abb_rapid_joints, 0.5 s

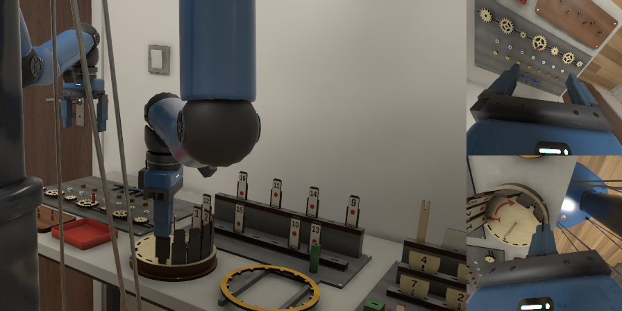R joints -37 -20 111 0 -91 -61, 267 -77 102, 0 0 -100, -99 -14 0, 3. L joints 9 23 84 0 -107 -9, 565 296 224, 0 0 -100, 0 100 0, 94. Torso joints 845. Base. Camera -555 -462 455, 93 29 -22, 31 -95 6
T_ROB_R: MoveAbsJ [-36.6,-19.6,110.9,0.0,-91.1,-61.2], vmax, fine, tool0;
T_ROB_R: g_MoveTo 2.9;
T_ROB_L: MoveAbsJ [9.5,23.2,83.7,0.0,-106.9,-9.5], vmax, fine, tool0;
T_ROB_L: g_MoveTo 94.0;
Set_torso [845.0];
Set_base [0.0,0.0,0.0];

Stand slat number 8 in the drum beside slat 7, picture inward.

T_ROB_R: MoveAbsJ [-36.6,-19.3,108.4,0.0,-88.9,-61.3], vmax, fine, tool0;
T_ROB_R: g_MoveTo 0.0;
Set_base [-0.1,-0.1,0.0];
